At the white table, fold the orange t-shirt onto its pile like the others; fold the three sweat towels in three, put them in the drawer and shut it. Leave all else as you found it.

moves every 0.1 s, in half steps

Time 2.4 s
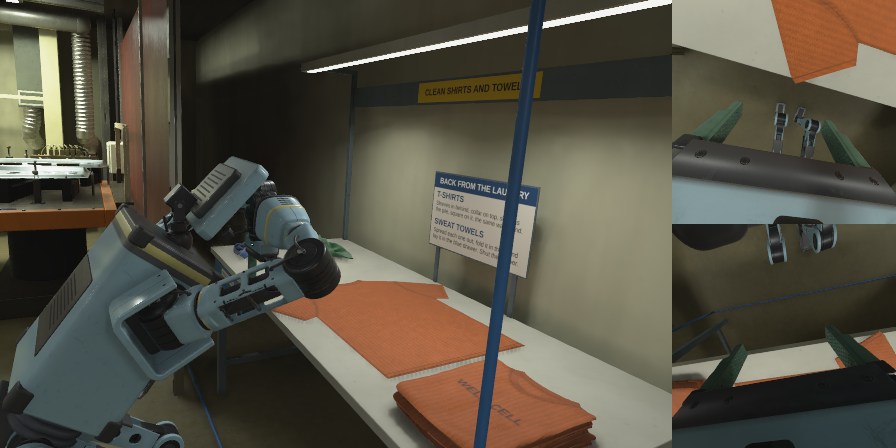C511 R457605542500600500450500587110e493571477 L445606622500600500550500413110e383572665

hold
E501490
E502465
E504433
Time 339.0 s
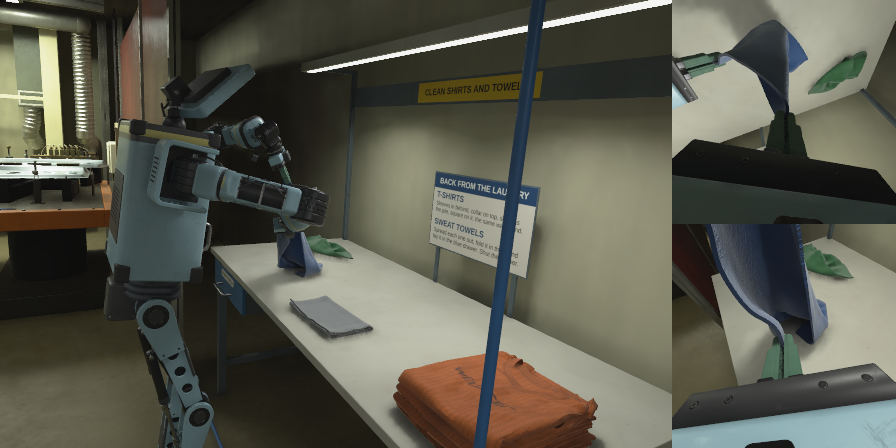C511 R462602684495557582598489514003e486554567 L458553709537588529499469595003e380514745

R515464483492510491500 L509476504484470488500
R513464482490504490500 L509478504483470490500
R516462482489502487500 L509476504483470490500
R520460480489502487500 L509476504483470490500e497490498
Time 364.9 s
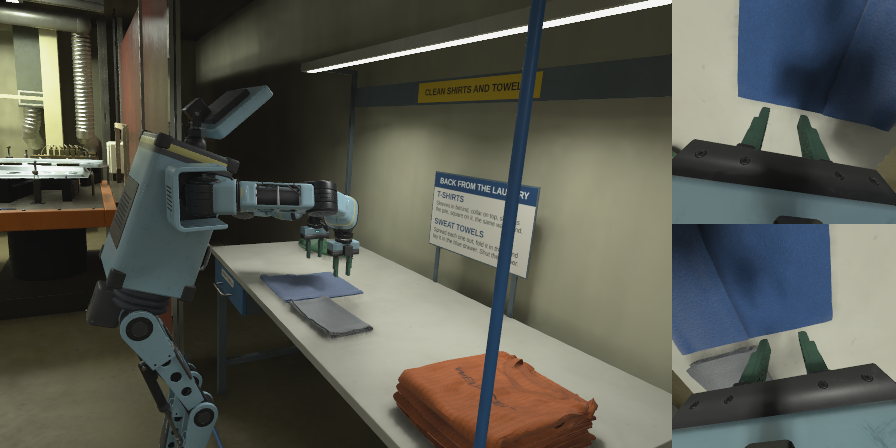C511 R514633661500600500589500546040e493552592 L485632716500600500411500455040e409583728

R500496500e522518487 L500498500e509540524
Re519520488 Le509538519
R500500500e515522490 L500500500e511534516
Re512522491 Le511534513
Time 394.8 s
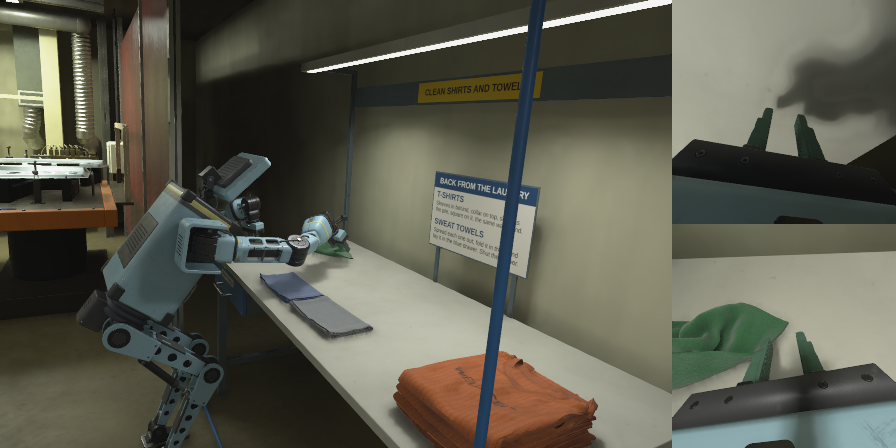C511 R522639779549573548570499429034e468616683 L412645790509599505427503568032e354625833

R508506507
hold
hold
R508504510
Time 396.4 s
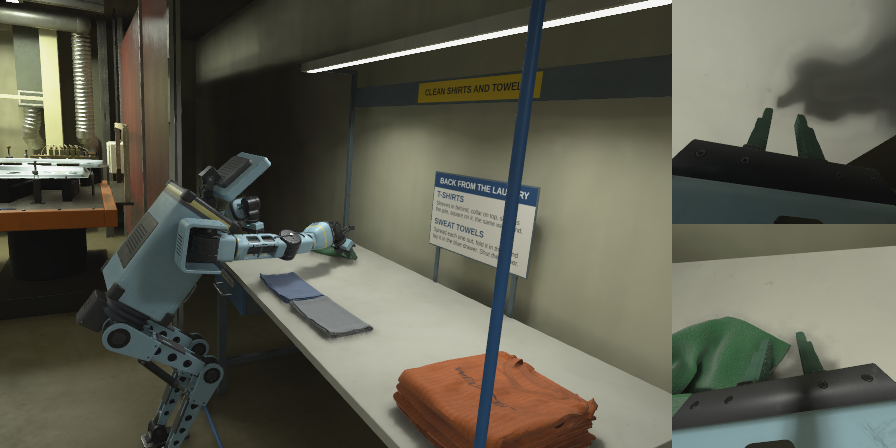C511 R531650787550571549569500428034e459615697 L412645790509599505427503568032e354625833

hold
R499506502499500502495
R498506503499500502490
R496506502
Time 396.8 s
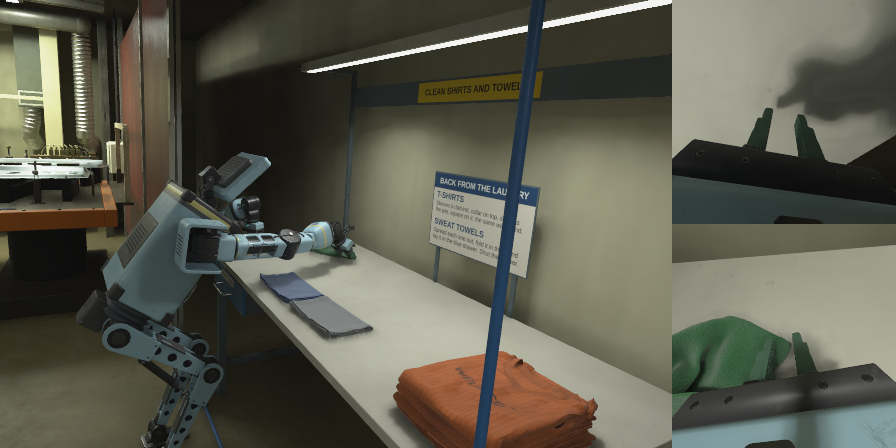C511 R530650788550571549570500428024e458615698 L412645790509599505427503568032e354625833

R497506501500502500495
R496506502
R496506502497500501496
hold
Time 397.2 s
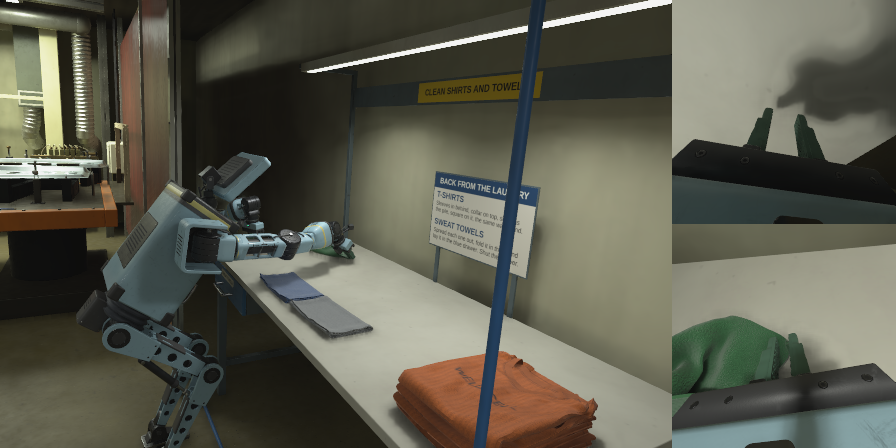C511 R530650788551571549569501428015e458615698 L412645790509599505427503568032e354625833

R496506502499500502495
R496506502
R496506502500500500497
R495506504
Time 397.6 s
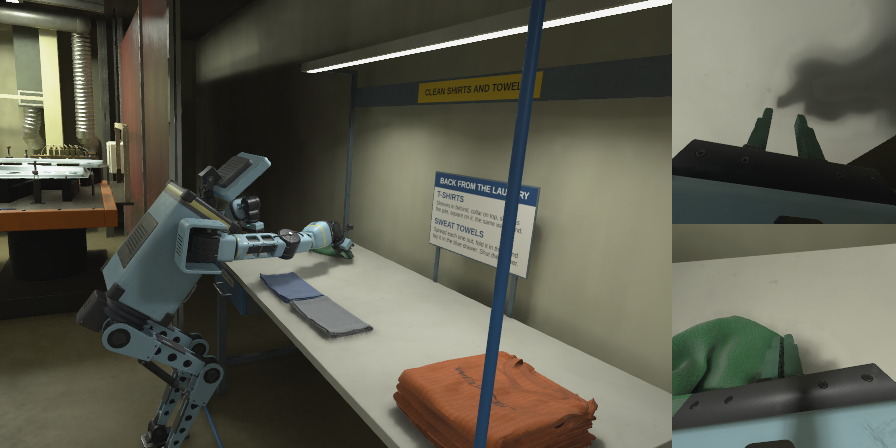C511 R529650789550571549569500428004e458615699 L412645790509599505427503568032e354625833

hold
R496506502
R496508502
hold
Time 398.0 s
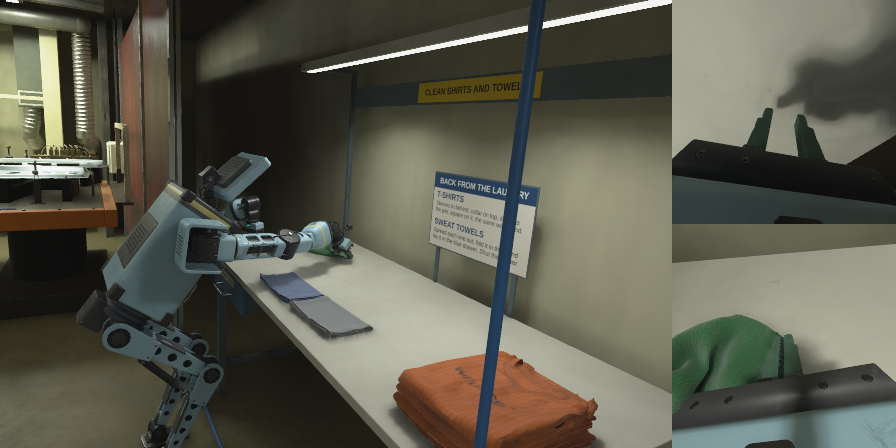C511 R528650789551571549569500428003e457615699 L412645790509599505427503568032e354625833

hold
hold
R494492499
R488476497
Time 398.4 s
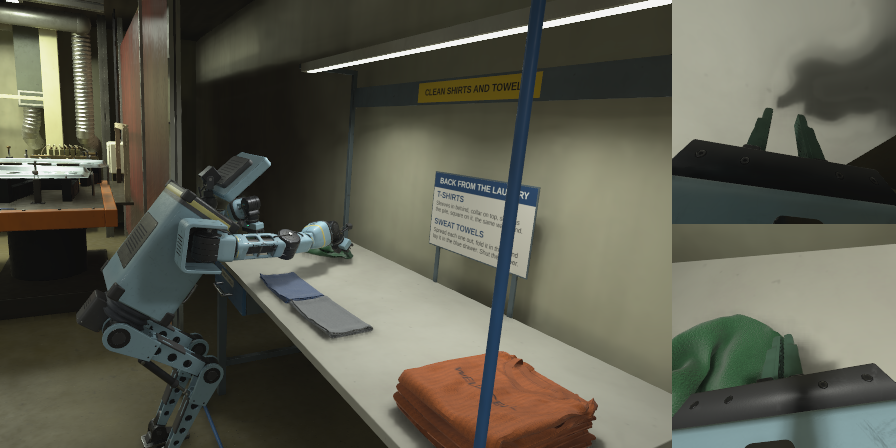C511 R528650789550571549569500428003e458615698 L412645790509599505427503568032e354625833

R487462495
R485456494
R485458494
R488466497
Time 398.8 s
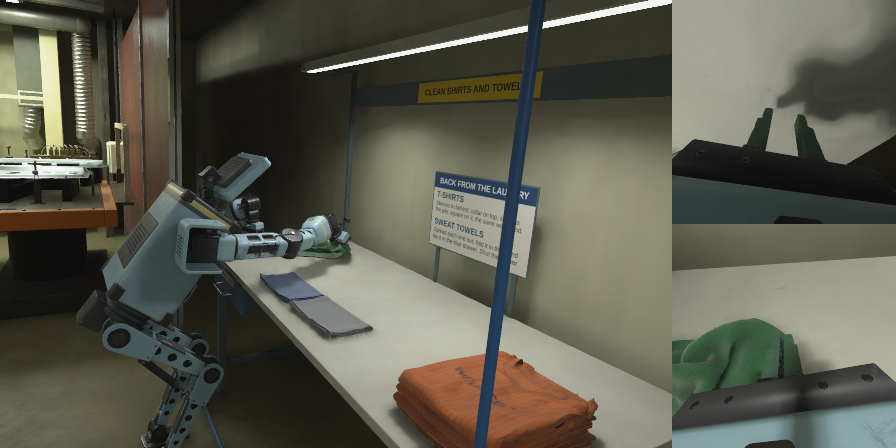C511 R525641788550571549569500428003e461613695 L412645790509599505427503568032e354625833

R492480498
R498492499
hold
hold
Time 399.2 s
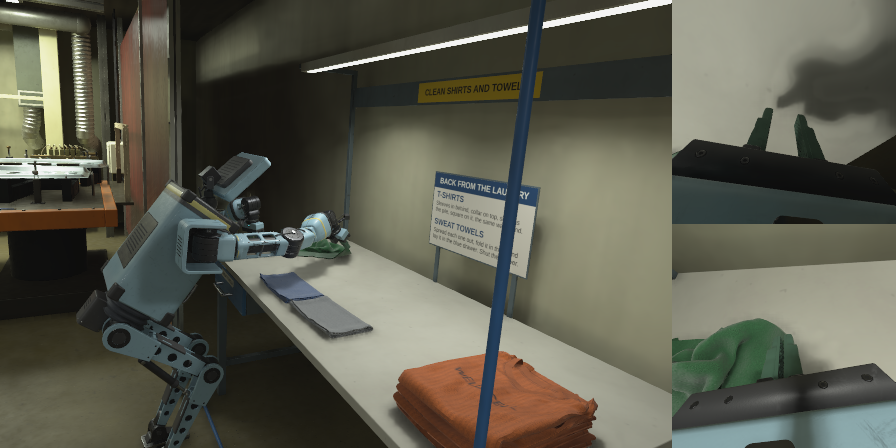C511 R524638788550572548569500428003e461612694 L412645790509599505427503568032e354625833

hold
hold
hold
R499500502
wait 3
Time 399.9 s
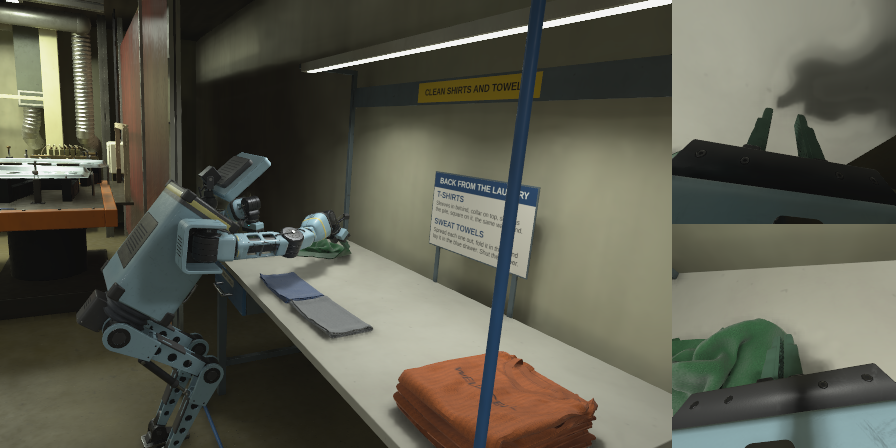C511 R524638788550572549569500428003e461612694 L412645790509599505427503568032e354625833

L513492498502510501497e509484501
L525484496501520503500e518468501
L535478495501528503500e527460497
L540476496501532503503e527460497
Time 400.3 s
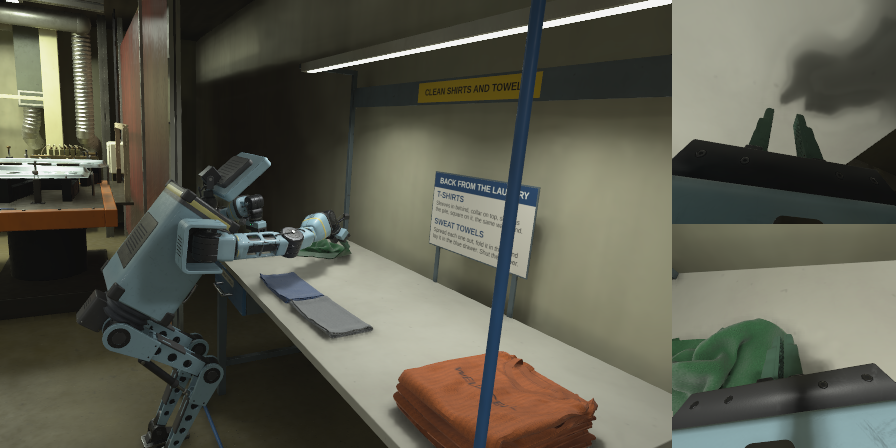C511 R524638788550572549569500428003e461612694 L416642789508600505436501577029e358619833

L542474495501534503500e532456493
L542472495502536504500e533456492
L542472495502534504500e528454491
L540474496501532503500e528456488
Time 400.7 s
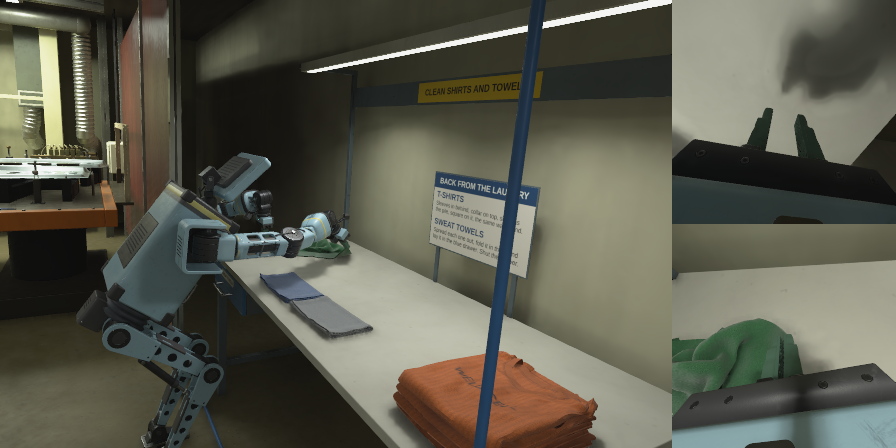C511 R524638788550572548569500428003e461612694 L424637788507600504455499589032e365610831

L534478497501528503500e523458488
L530482497501524503503e517466491
L519488500500514500500e508476495
L507496500500506500500e500492500
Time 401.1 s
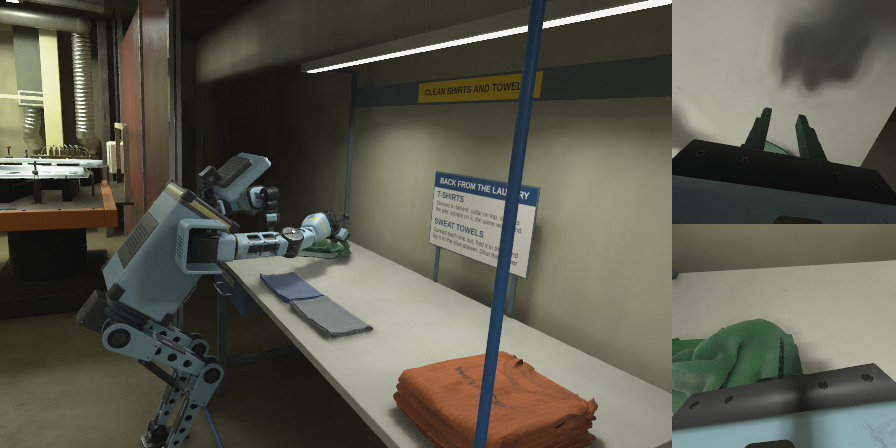C511 R524638788550572549569500428003e461612694 L432632787506600503474498596035e369602829

hold
hold
hold
hold
L509502501500508500500e500494500
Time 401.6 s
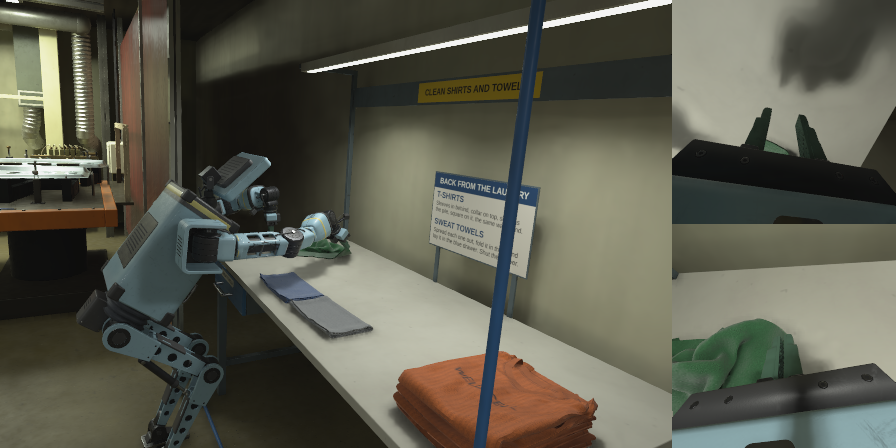C511 R524638788550572549569500428003e461612694 L432632788506600503475498597035e369602829

L519504500500518500500e505480496
L525504501501526503500e509476493
L528504500501528503500e512478491
L532506500499530502500e515488490
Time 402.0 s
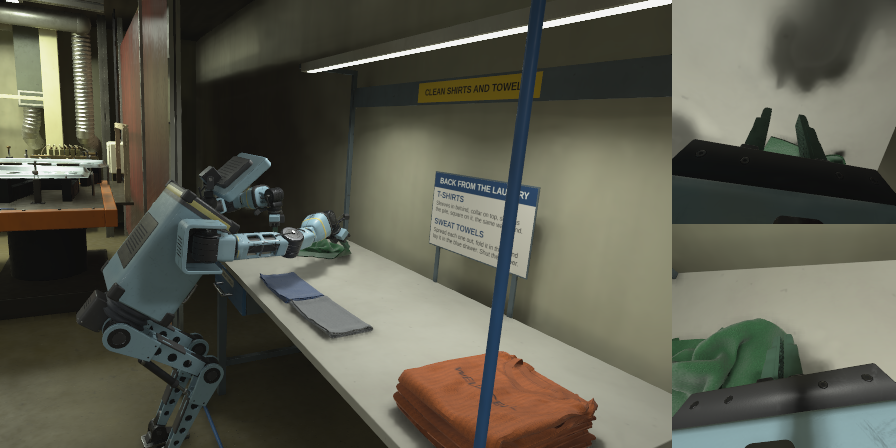C511 R524638788550572548569500428003e461612694 L438633788505600502494498600035e371598828

L534506501499534502500e522496487
L534508501501534503500
L536506502501534503500
L537506503501536503500
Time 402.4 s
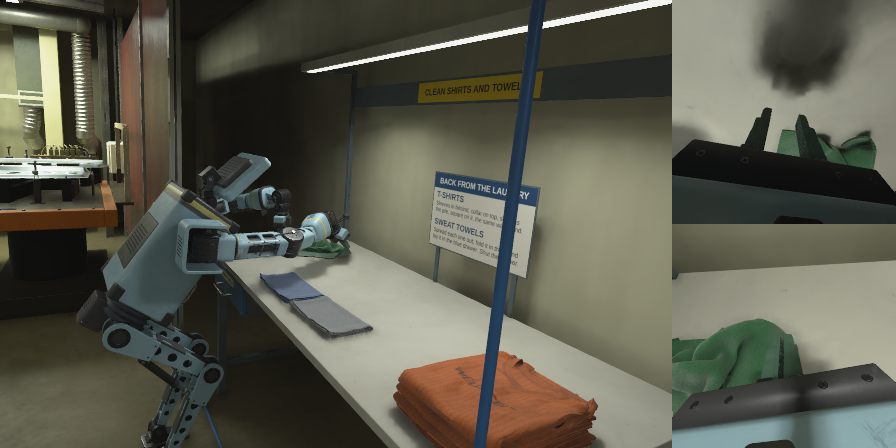C511 R524638788550572549569500428003e461612694 L445635788503600501520498598035e376598824

L538506502502538501500
L537508501500538500500
L536508502499536502500
L536506502501534503500
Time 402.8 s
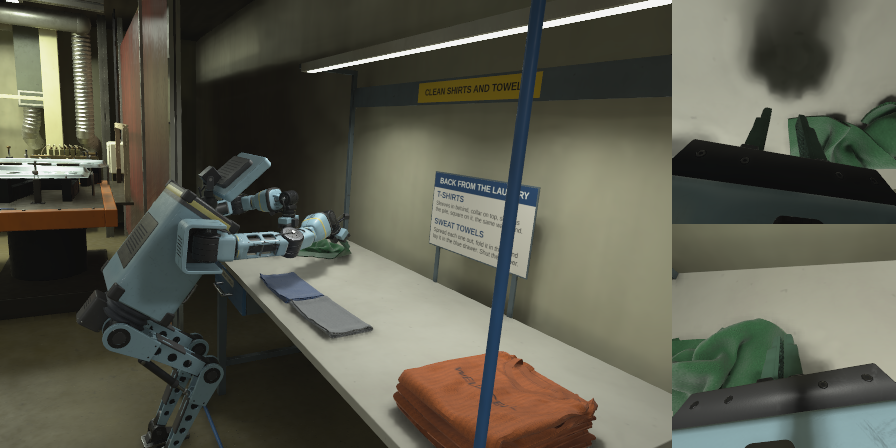C511 R524638788550572549569500428003e461612694 L453636788502600500546499589035e382599820

L534506501501532503500
L531506502501532503500
L528506503502530501500
L527504502500526500500
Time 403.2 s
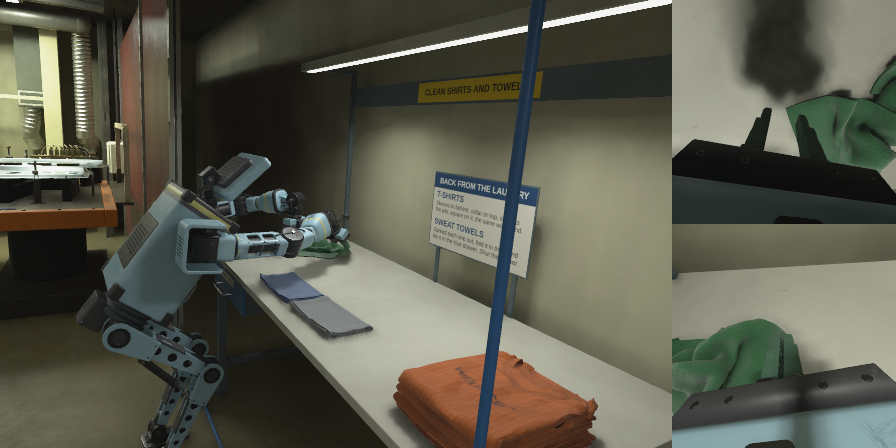C511 R524638788550572549569500428003e461612694 L460637789500600500565500576035e387599815

L523504500500522500500
L513502501500512500500
L504500500500504500500
hold
hold
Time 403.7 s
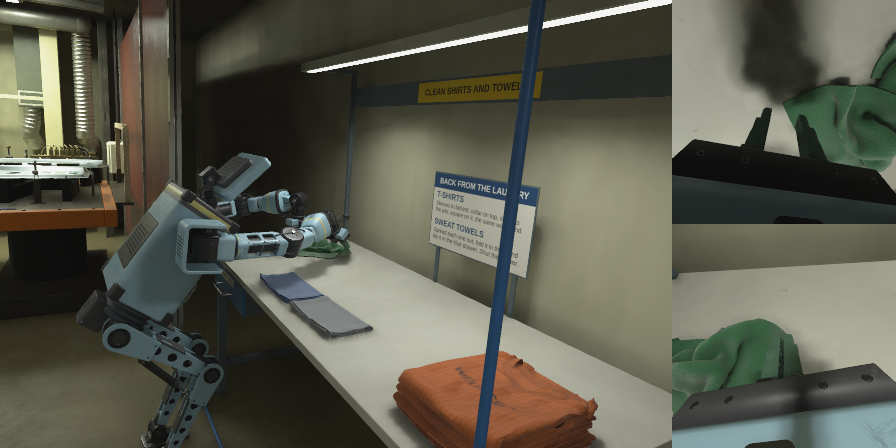C511 R524638788550572549569500428003e461612694 L462638789500600500571500571035e390599813

hold
L503512502500502500500
L507524504500506500500
L509532505500508500500
L509534505500508500500
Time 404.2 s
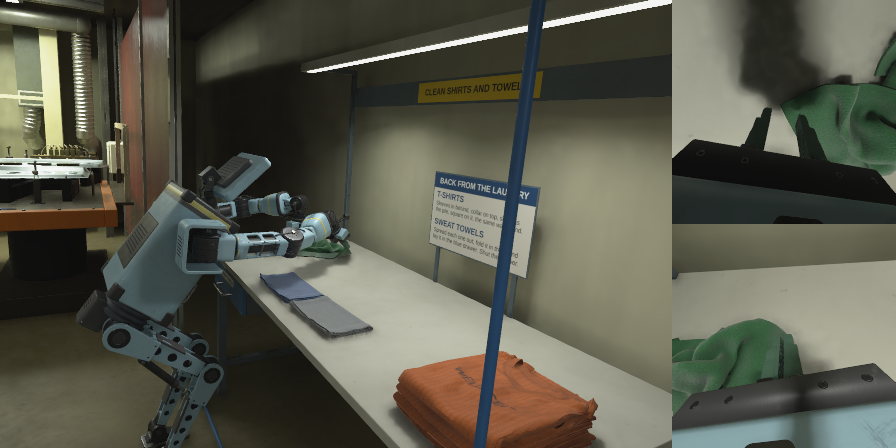C511 R524638788550572549569500428003e461612694 L463641789500600500573500569035e390601813

L506538501500506500500
L502538501500504500500
L500534500
L500528500
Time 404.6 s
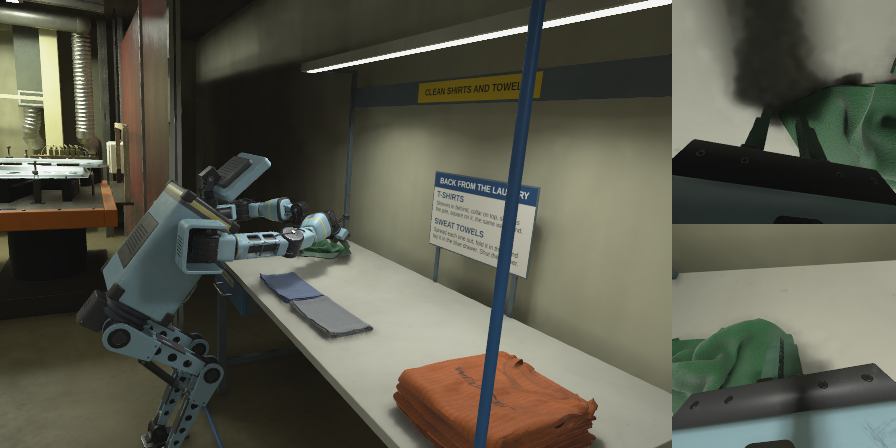C511 R524638788550572549569500428003e461612694 L464650790500600500575500566035e390605813

L500518500
hold
hold
L502508501499500502494
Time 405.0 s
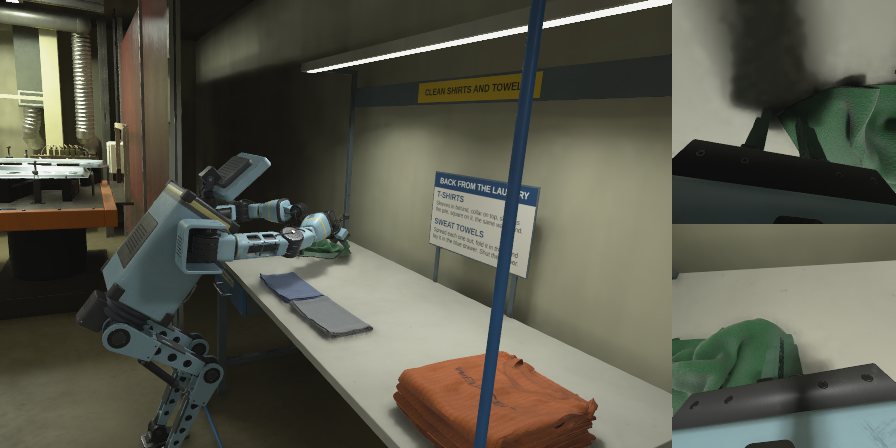C511 R524638788550572549569500428003e461612694 L464651790501600500575499566034e390605813

L503508502499500502490
L503508502
L501508503499500502494
L502508504
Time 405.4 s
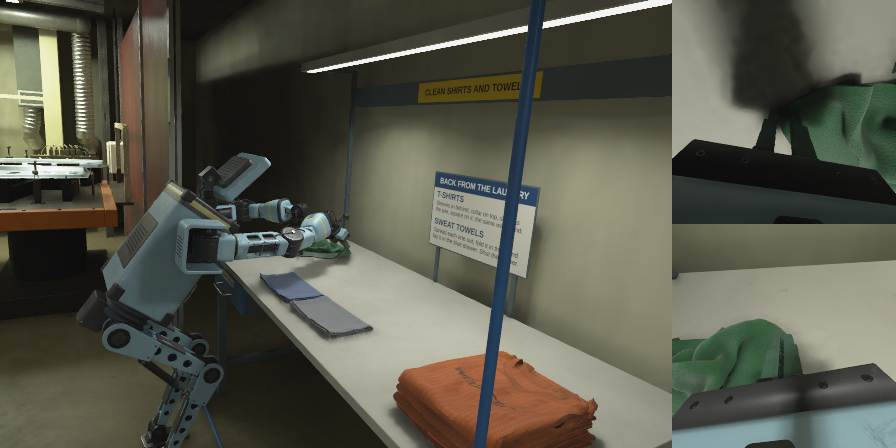C511 R524638788550572549569500428003e461612694 L465651790500600500575499566018e390605813

L502508504499500502496
L504508505
L502508504499500502495
L504508505
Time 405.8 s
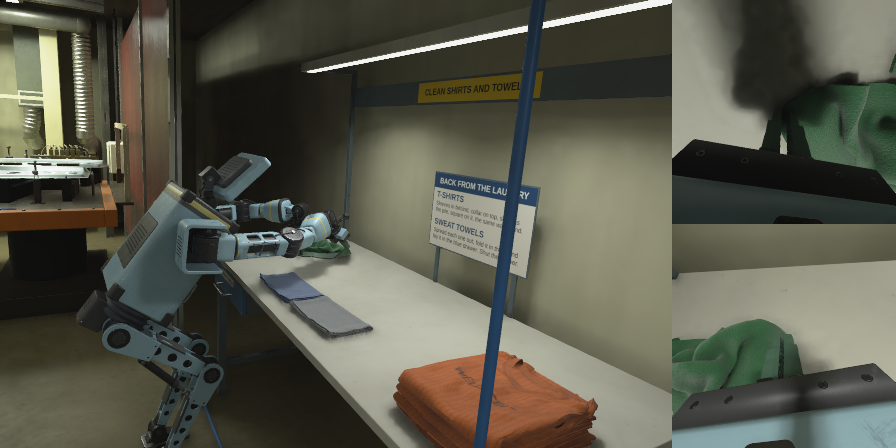C511 R524638788550572549569500428003e461612694 L465651791500600500575500566009e391605812

L503508502500500500497
L503508502
L502508504
L504508505499500502500
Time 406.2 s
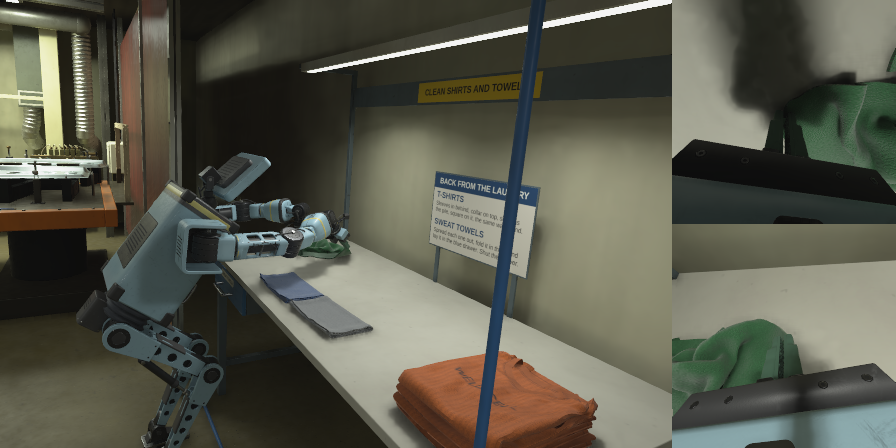C511 R524638788550572549569500428003e461612694 L466651792501600500575500566005e391605812

L504510505
L503508502
hold
hold
R496496495503508506500 L499500502501500498500
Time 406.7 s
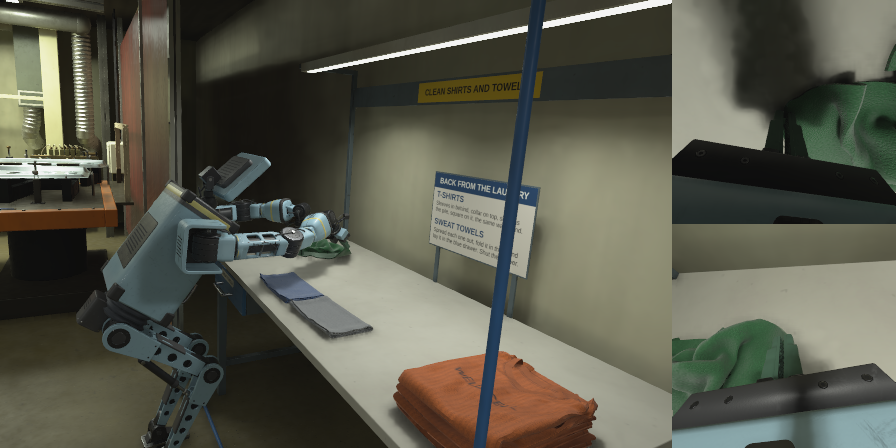C511 R524638788550572549569500428003e461612694 L466651792500600500575500566004e392605812

R492490490507516511500 L497490501502502497500
R489484487511520513500 L497480501502502497500
R487484487511522516500 L497472501502502497495
R488484486510524518500 L496470502503502495500
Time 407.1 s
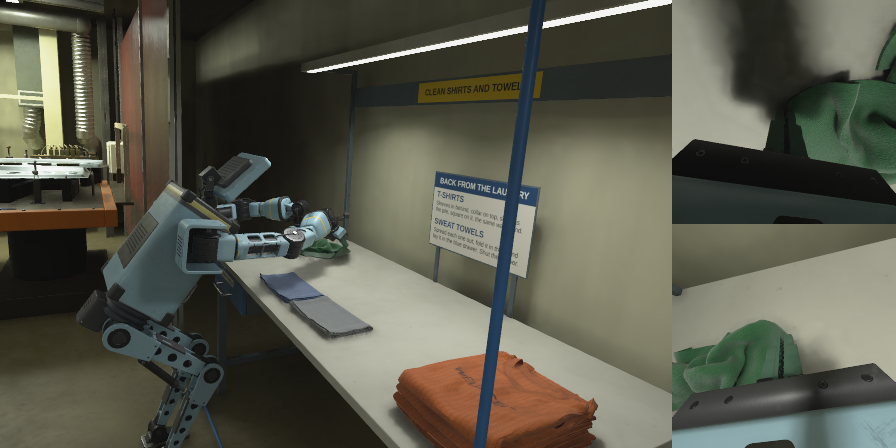C511 R521636786550573547558512419003e463612692 L466647792503600501576497565003e390603813

R486484485510524518500 L496470502503502495500
R485482482513526517500 L496470502503502495500
R486482480515528518500 L496470500503502495500
R486480480512526519500 L497468501504502493500
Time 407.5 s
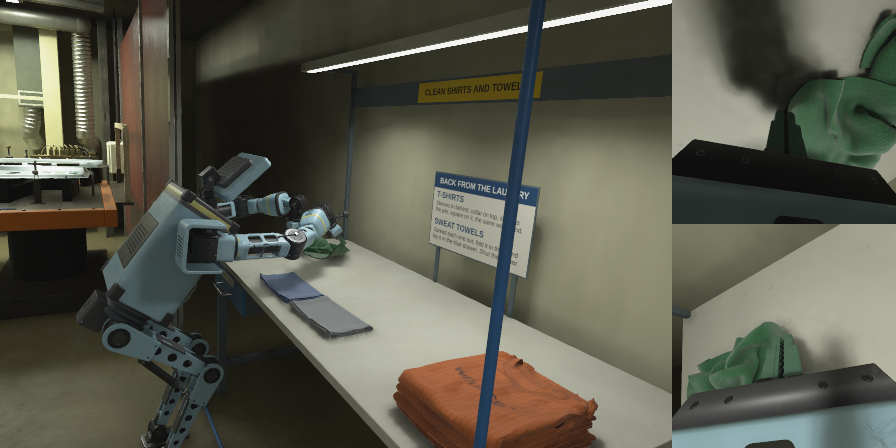C511 R519632783549575545542525413003e465612689 L465641792506600503577493563002e389600814

R484480479512524519500 L496468502504504493500
R484478479510520515500 L496470502502504492500
R486478476506516510500 L496470502502506492500
R484476476504514509500 L496470502501508491500
